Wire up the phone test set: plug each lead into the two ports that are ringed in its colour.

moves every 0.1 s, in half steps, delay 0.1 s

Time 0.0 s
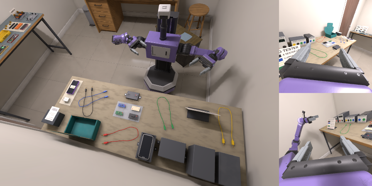C563 R487705456569507428428514432094e408750551 L579690386414507450450507586094e661745463

hold
R500498500 L500498500
R500492500e500494500 L500494500e500494500
R500486500e500486500 L500486500e500486500
R500476500e500476500 L500476500e500476500
R500470500e500468500 L500468500e500468500
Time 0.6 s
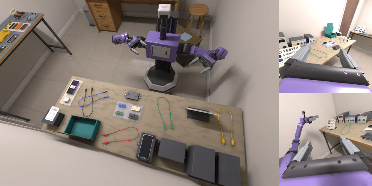C563 R487703456569507428428514432094e408748551 L579688386414507450450506586094e661743463

R500460500e500460500 L500460500e500460500
R500454500e500454500 L500454500e500454500
R500446500e500446500 L499446502e498448499
R500438500e500440497 L499438502e498442496
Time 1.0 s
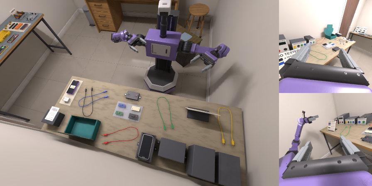C563 R487697456569507428428514432094e408742551 L579682386414507450450507586094e661738463

R500440500e500442497 L500440500e498442496
R500444500e500446500 L500444500e498446499
R500450500e500452500 L500450500e500450500
R500450500e500452500 L500450500e500452500
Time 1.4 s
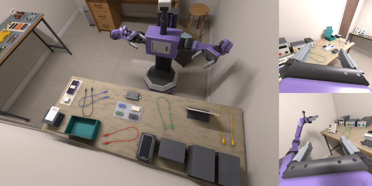C563 R487687456569507428428514432094e408732551 L579672386414507450450506586094e661728462

R500452500e500454500 L500454500e500454500
R499454502e502454501 L500454500e500454500
R500452500e500454500 L500452500e500452500
R500452500e500452500 L502450501e500452500
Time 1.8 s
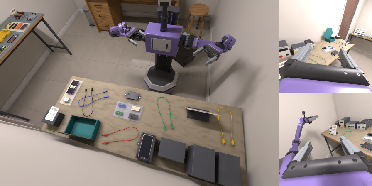C563 R487678456569507428428514432094e408724551 L579664386414507450450506586094e661720462

R500452500e500452500 L500452500e500452500
R500452500e502452501 L500454500e500452500
R500452500e500452500 L500452500e502452501
R500448500e500450500 L500448500e500448500
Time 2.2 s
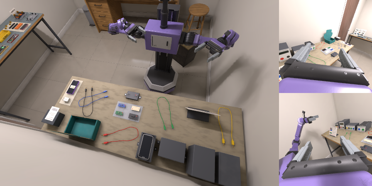C563 R487669456569507428428514432094e408714551 L579654386414507450450506586094e661710462

R500448500e500450500 L500448500e500448500
R499448502e500448500 L500448500e500448500
R500450500e502450501 L500450500e500450500
R500450500e500450500 L500450500e500450500
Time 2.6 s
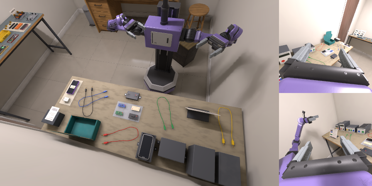C563 R487660456569507428428514432094e408705551 L579645386414507450450507586094e661701462

R500450500e500450500 L500450500e500450500
R500450500e500450500 L500450500e500450500
R500450500e500450500 L500450500e500450500
R500452500e500452500 L500450500e500450500
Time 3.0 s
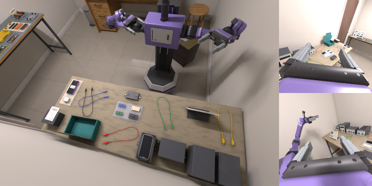C563 R487652456569507428428514432094e408696551 L579637386414507450450507586094e661692462

R500452500e500452500 L500450500e500450500
R500448500e500450500 L500448500e500450500
R500448500e500448500 L500450500e500450500
R500450500e500450500 L500450500e500450500
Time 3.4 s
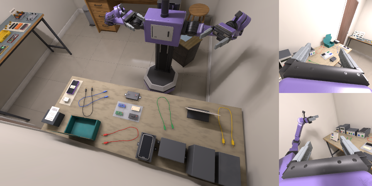C563 R487643456569507428428514432094e408688551 L579628386414507450450507586094e661683462

R500450500e500450500 L500450500e500450500
R500452500e500452500 L500450500e500452500
R499452502e500452500 L500452500e500454500
R499456502e502456501 L500456500e502456501
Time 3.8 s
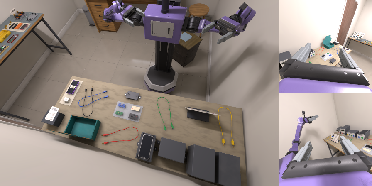C563 R487636456569507428428514432094e408681551 L579620386414507450450506586094e661677462

R500452500e500452500 L502452501e500452500
R500450500e500450500 L502450501e502450501
R500448500e500448500 L500448500e502448501
R500448500e500448500 L500448500e500446500
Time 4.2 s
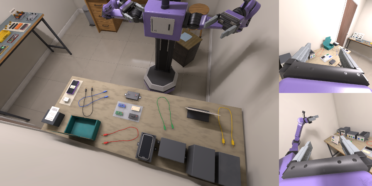C563 R487627456569507428428514432094e408673551 L579612386414507450450506586094e661669462

R500448500e500448500 L499448502e500446500
R500444500e500444500 L499444502e500446500
R500446500e500446500 L500446500e500446500
R500450500e500448500 L500450500e500448500
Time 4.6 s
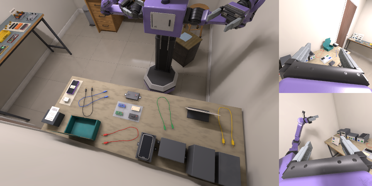C563 R487618456569507428428514432094e408664551 L579603386414507450450506586094e661660462

R500456500e500456503 L500456500e502454504
R500464500e500462503 L500464500e502460504
R502474501 L500474500e500470503
R502482501 L500484500e502482501
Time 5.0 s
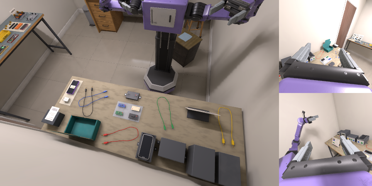C563 R487610456569507428428514432094e408655551 L579595386414507450450507586094e661650463

L500490500
hold
hold
hold
R486506482505504504500 L500516500503500500500
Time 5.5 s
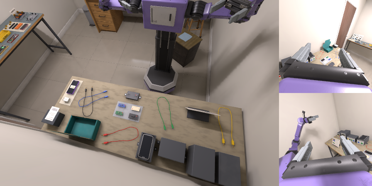C563 R487609456569507428428514432094e408654551 L579594386414507450450507586094e661649463

R471518462510510510493 L502538501508498499493
R452534433518518516500 L499568502516496499500
R439546414522524521495 L496588502521496498495
R430554403525528523500e496442468 L489600505525496496500
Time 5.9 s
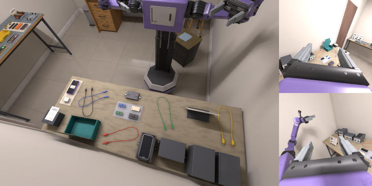C563 R483612451565514426424514436087e407650550 L579600386414509449449503586087e662652464

R425560399527528524495e496442460 L484604506527496493495
R423564402528528525500e498444452 L474606508530496492500
R423568405528528525495 L469604509531496491495
R424572411528530525500 L465600511534496490500
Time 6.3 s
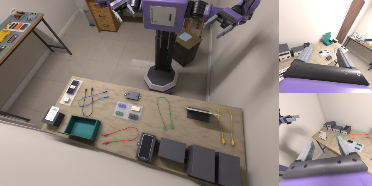C563 R471622434550534420414511451077e407641544 L577617387416520449447492584077e663657468

R426574412528530525495 L460596511534498487495
R428578416527530527500 L459592510535496486500
R429582417529528528495 L456588510533496485495
R431586421526528529500 L454584509533494485500
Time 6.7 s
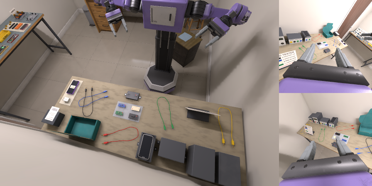C563 R458634419530553421406505467067e408631535 L570634389419535453444479580067e663658469

R433588422526530529495 L454580509532494483495
R438592426525530530500 L454576509531494481500
R444596427525530530495 L453574508531494481495
R451602431523528529500 L453572508530492479500
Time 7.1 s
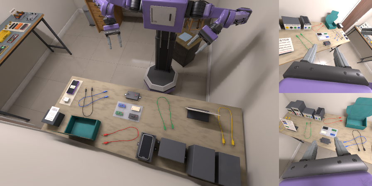C563 R447649406508569428402492483057e411623523 L562648390425551458439469573057e662653464

R462608433522528528495 L451574507528490478495
R473614439519528528500 L451572507526488477500
R485618445516526526495 L451570507525488476495
R504620454512524524500 L451570507523486475500e454456437
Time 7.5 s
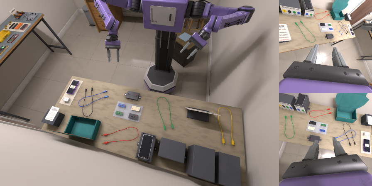C563 R439667394484577439403478497047e418617506 L554661392434567465431466564047e658645456

R521620464509522519495 L448568507520486475495
R540618479506518512500 L445568507517484473500
R553616494504516505495 L443568508514482473495
R567610516502512494500 L440570508511480471500
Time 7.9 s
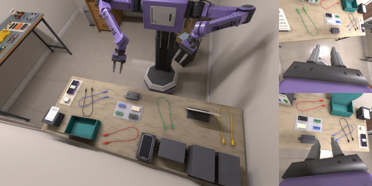C563 R443690387466578448406466508032e429620486 L544675393451581470420470552032e646635442

R576602535501510486500 L436568510508480471500
R582588557503508475500 L433566511504480471500
R584574575506506467500 L429564513498480472500
R583558590508506461500 L427562516492480474500
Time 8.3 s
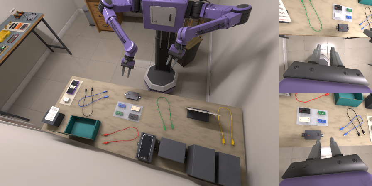C563 R456707393470582451405474514032e429625483 L533687394469590469410483540032e628627431

R579546596509506460500 L428558517489480477500
R564530588510508463500 L438546517488484482500
R550518571509506470500 L452534515489488487500
R531508542 L471520509
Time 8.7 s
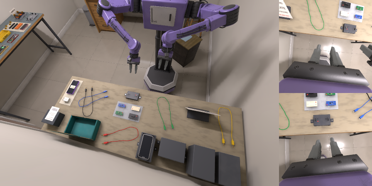C563 R468715408488589456402495517032e423629488 L521696397485591461405498531032e608623425

hold
R506500505
R502498501501500498500
hold
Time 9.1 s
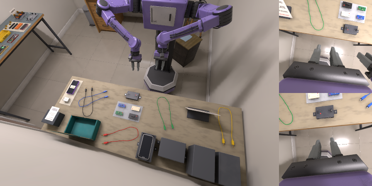C563 R471716412492590458402500518032e422629489 L519698397488590459404500529032e605623424

hold
hold
hold
B503500502
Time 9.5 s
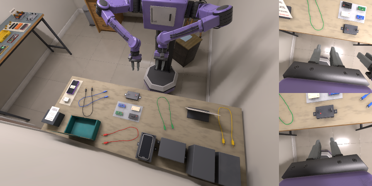C563 R471716412493590458402500518032e422629489 L519698398488590459404500529032e605623424

B510500508
B521500516
B533501525
R500506490 B544501533
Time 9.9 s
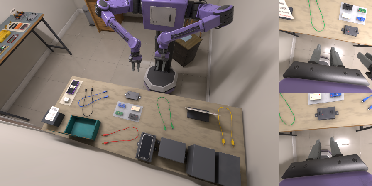C563 R473715406494590457401500515032e421629477 L521697393489590458404500526032e607623419

B553502540
L502504494 B560502544
B565503549
R503500500 B568503551
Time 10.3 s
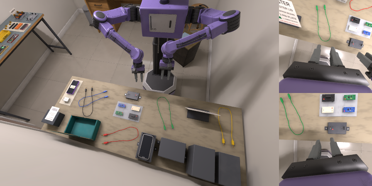C563 R480716380498590457400500505032e421629450 L529698372493590458401500516032e612623409

L503500500 B569504552
B569503550
B566503548
B561503545
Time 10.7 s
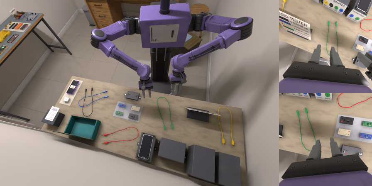C563 R497716341505590458401500489032e429629395 L547698341500590457400500500032e623623390

B555503542
B547502534
B536501525
B525501517
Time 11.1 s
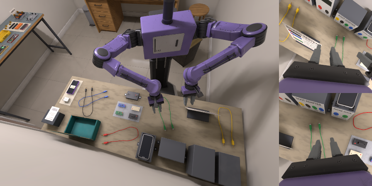C563 R512716318509591459402500478032e436629369 L561698323504591458401500489032e630623382

R495496506 L495496506 B514501510
hold
hold
hold
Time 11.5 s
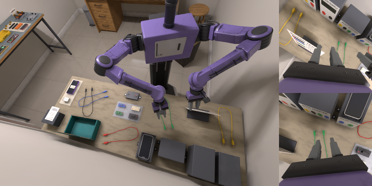C563 R516716310511591459403500475032e439629360 L565698317506590458401500486032e633623378

hold
hold
hold
hold
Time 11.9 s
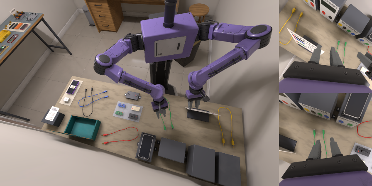C563 R516716311511590459403500475032e439629360 L565698318506590458401500486032e633623378

hold
R507512493500504500500 L494506495 B500500500
R517528480500510500500 L489514487
R528552468500514500500 L487520481
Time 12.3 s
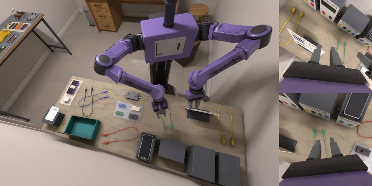C563 R517717310510590458403500476032e441630358 L565698317506590457401500486032e632623377

R532568462500516500500 L486520478
R528582468500514500500 L487516481
R521584478500510500500 L488514486
R511572488500506500500
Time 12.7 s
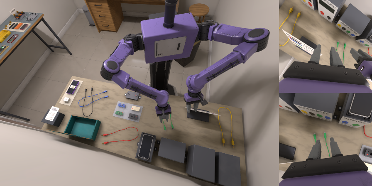C563 R521727305507591458401500484032e449635353 L563701314506590458401500486032e630625375

R504554495
R501530498
L500500500
hold
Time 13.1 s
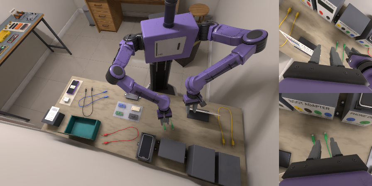C563 R522737303506591458401500487032e453642351 L562702313506590458401500486032e629625374

hold
R500522497
R500546493
R502562484500498500500
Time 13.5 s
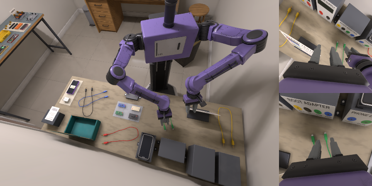C563 R523740303506591458401500486032e454644350 L562702313506590458401500486032e629625374

R504560478
R502546480
R502534487
R500524493
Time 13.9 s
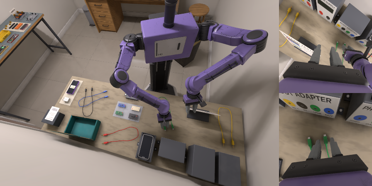C563 R523749299506591458401500486032e457650349 L562703313506590458401500486032e629625374

R500518497
R500512500
hold
hold
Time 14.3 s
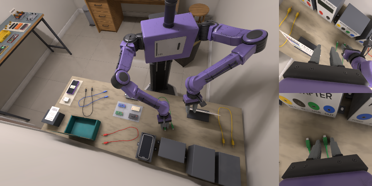C563 R523752299506591458401500486032e458652349 L562703313506590458401500486032e629625374

hold
R500504500
R500506500
R500508500
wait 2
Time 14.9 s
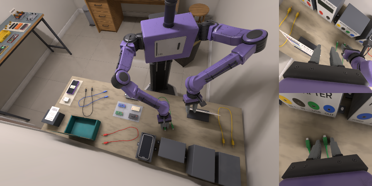C563 R523752299506590458401500486032e458652349 L562702313506590457401500486032e629625374

R500508500500500500468
hold
hold
hold
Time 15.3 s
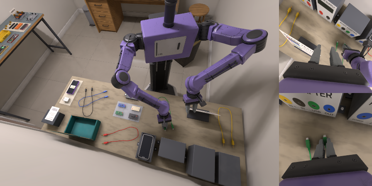C563 R523752299506590457401500486012e458652349 L562702313506590457401500486032e629625374

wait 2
R498488499 L487520493
R494466498 L472542487
R475442494 L453570483503502500500
R447434491501502498500 L438588480
